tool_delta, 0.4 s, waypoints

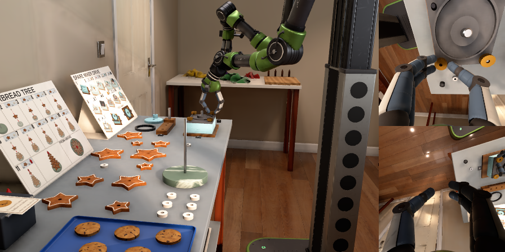R 194 139 1975, -3 100 4, -34 3 -94, 27, tips 0 -23 145, 12 21 146, -12 21 146. L 109 363 1722, 8 100 -2, -93 9 36, 21, tips 0 20 145, 12 -18 147, -12 -19 147. Base. Camera 1302, 0 25 97, 100 -1 0

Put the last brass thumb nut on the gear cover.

R500500500500500500501t500500500i500500500m500500500 L503502498514491437499t500499500i500501499m500501499 B500500500
